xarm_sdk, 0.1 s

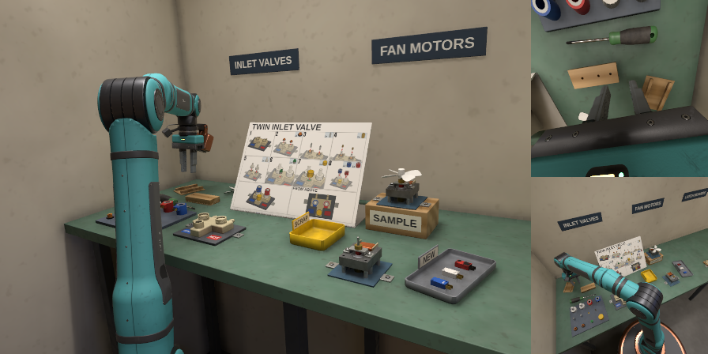R 555 441 111, -12 0 -99, -17 99 2, 34. Camera -300 -704 411, 72 65 -24, 66 -75 -7
arm.set_servo_cartesian([554.5, 441.2, 111.3, 178.9, -6.5, -170.1])
arm.set_gripper_position(260)

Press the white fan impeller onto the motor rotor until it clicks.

arm.set_servo_cartesian([583.1, 423.0, 110.7, 177.2, -4.1, -143.4])
